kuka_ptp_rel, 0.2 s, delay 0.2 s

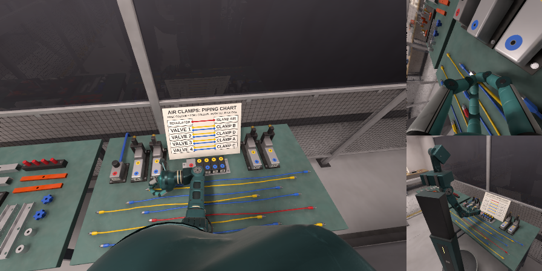R joints 34 14 61 90 -97 74, 479 -3 60, 37 69 -62, -29 -55 -78, 0, tips 0 -1 151, 10 6 152, -10 6 152. Torso joints 791. Base. Head -34 51. Camera 93 -43 830, 52 -35 -78, -56 -83 0

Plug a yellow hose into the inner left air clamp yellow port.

PTP_REL {A1 -5.81, A2 0.84, A3 2.25, A4 -1.28, A5 5.08, A6 2.46}
GRIP(10.9)
SET_thumb({thumb_x 0.0, thumb_y 1.7, thumb_z -1.7})
SET_index({index_x -1.1, index_y -1.0, index_z -2.1})
SET_middle({middle_x 1.6, middle_y -1.0, middle_z -2.1})
